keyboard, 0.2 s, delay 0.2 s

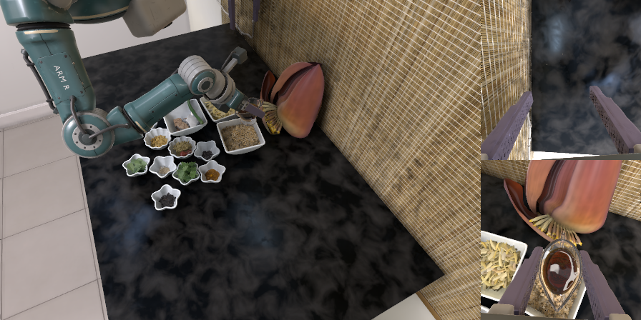R 34 530 556, 51 76 41, 63 -1 -77, 50. L 14 499 925, 0 100 -1, -82 0 -58, 80. Camera 664, 0 81 59, 100 0 0

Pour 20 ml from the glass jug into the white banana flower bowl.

R> a12 f5 w42 i2 q5 l2 x8
